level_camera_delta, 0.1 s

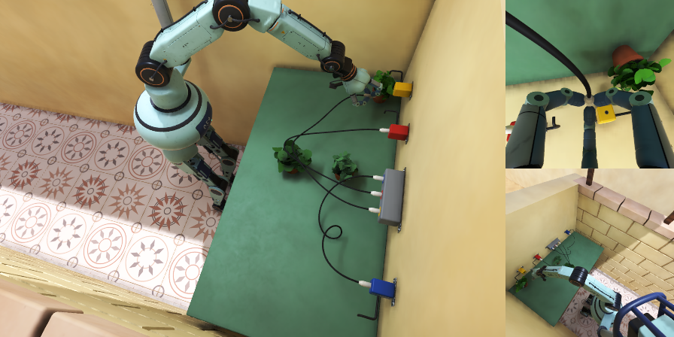R 305 903 763, 61 80 -2, 61 -45 66, 12, tips 0 -15 133, 13 6 132, -11 6 132. Base. Camera 1043, -13 87 48, 99 15 0

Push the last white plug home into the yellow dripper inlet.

R506515499500500500488t500503498i496496497m505496496 B500500500
